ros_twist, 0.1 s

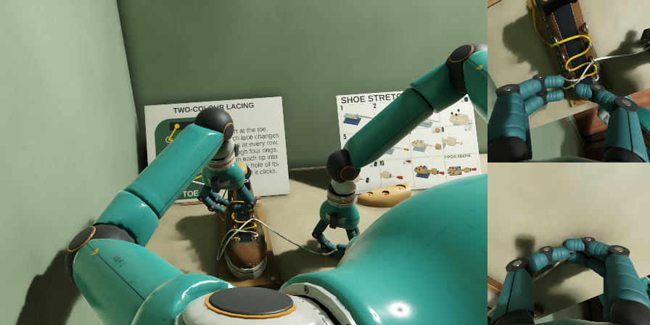R 435 -215 -1, 2 0 -100, -87 -50 -2, 0, tips 0 -8 129, 12 3 129, -12 5 130. L 543 6 140, 22 -19 -96, -77 -64 -6, 13, tips 0 16 130, 12 -15 131, -12 -14 131. Base. Camera -125 320 613, 79 -42 -44, -49 -87 -5

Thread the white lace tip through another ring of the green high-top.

right_twist: {linear: {x: 0.000, y: 0.000, z: 0.000}, angular: {x: 0.00, y: 0.00, z: 0.00}}
right_gripper: {position: 0.000}
right_thumb: {thumb_x: 0.000, thumb_y: 0.014, thumb_z: -0.004}
right_index: {index_x: 0.000, index_y: 0.000, index_z: 0.000}
right_middle: {middle_x: 0.000, middle_y: 0.000, middle_z: 0.000}
left_twist: {linear: {x: 0.000, y: 0.000, z: 0.000}, angular: {x: 0.00, y: 0.00, z: 0.00}}
left_gripper: {position: 0.013}
left_thumb: {thumb_x: 0.000, thumb_y: 0.000, thumb_z: 0.000}
left_index: {index_x: 0.000, index_y: 0.000, index_z: 0.000}
left_middle: {middle_x: 0.000, middle_y: 0.000, middle_z: 0.000}
cmd_vel: {linear: {x: 0.000, y: 0.000}, angular: {z: 0.00}}
